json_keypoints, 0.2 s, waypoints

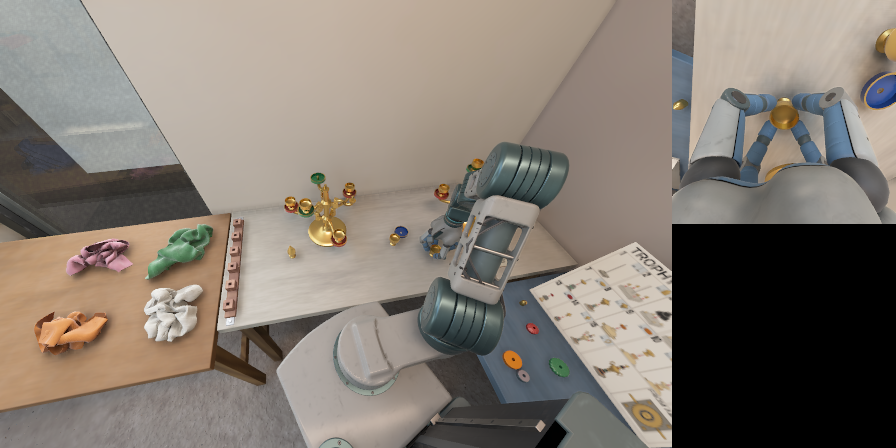R 207 -449 820, 0 0 -100, 74 -67 0, 34, tips 0 -27 158, 28 0 158, 0 26 158, -27 0 158. Base. Head -33 51. Camera 4 121 1549, 53 -34 -77, -54 -84 0
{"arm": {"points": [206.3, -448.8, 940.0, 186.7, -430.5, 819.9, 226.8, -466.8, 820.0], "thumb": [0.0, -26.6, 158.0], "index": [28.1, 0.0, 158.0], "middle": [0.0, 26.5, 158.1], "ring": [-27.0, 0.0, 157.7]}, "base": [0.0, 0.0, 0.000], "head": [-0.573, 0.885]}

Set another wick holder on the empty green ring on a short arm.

{"arm": {"points": [206.3, -448.8, 939.6, 192.9, -436.2, 819.6, 220.5, -461.1, 819.7], "thumb": [0.0, -13.6, 152.0], "index": [8.2, 0.0, 149.0], "middle": [0.0, 6.5, 148.1], "ring": [-9.0, 0.0, 148.7]}, "base": [0.3, 0.0, 0.000], "head": [-0.572, 0.885]}
